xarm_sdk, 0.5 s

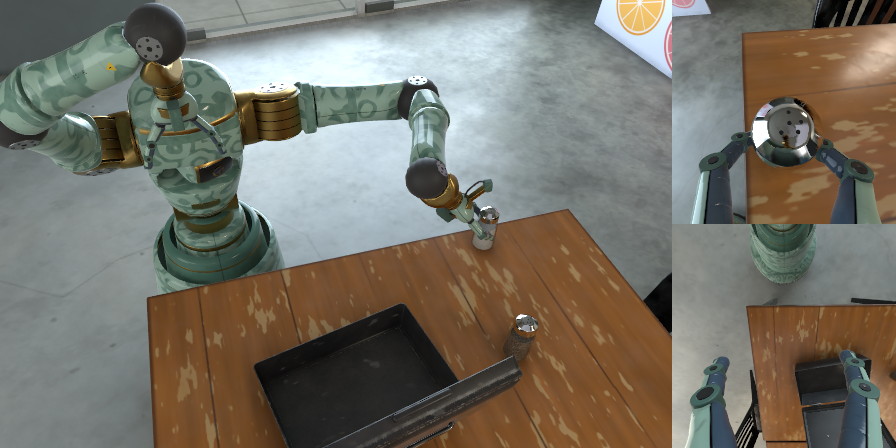R 357 -12 1036, 0 0 -100, 0 100 0, 83, tips 0 -50 96, 0 49 97. L 413 461 794, 18 68 -71, 97 -26 0, 31, tips 0 22 96, 0 -20 96. Camera 979 -5 1509, -66 22 -72, 32 95 0
right.set_servo_cartesian([357.4, -12.4, 1035.8, -179.8, -0.2, -179.9])
right.set_gripper_position(850)
right.move_thumb(0.0, -49.5, 96.4)
right.move_index(0.0, 49.0, 96.9)
left.set_servo_cartesian([413.2, 461.5, 793.8, -179.7, -44.8, 74.9])
left.set_gripper_position(320)
left.move_thumb(0.0, 21.8, 96.0)
left.move_index(0.0, -20.5, 96.2)

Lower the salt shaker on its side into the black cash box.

right.set_servo_cartesian([357.5, -12.3, 1035.8, -179.8, -0.2, -179.9])
left.set_servo_cartesian([445.2, 412.9, 848.0, -186.8, -32.5, 81.6])
left.set_gripper_position(163)
left.move_thumb(0.0, -0.2, 88.0)
left.move_index(0.0, 9.0, 82.7)
